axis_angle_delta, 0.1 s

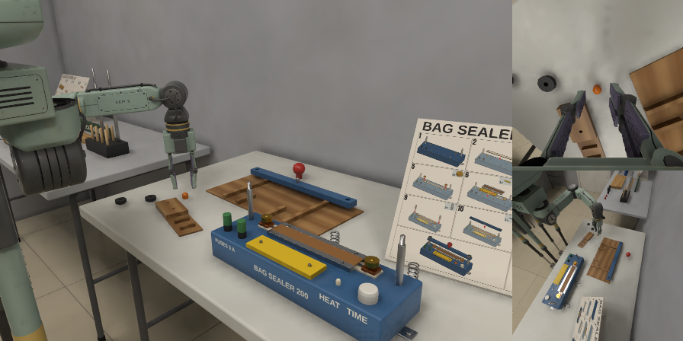R 604 150 53, 0 0 -100, 87 -50 0, 40. Base. Camera 17 -796 462, 64 69 -33, 73 -69 -4

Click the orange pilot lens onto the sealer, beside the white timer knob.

position: -0.1 0.0 -2.6; rotation: 0.14 -0.99 -0.01 0.1
base: 0.0 0.0 0.0
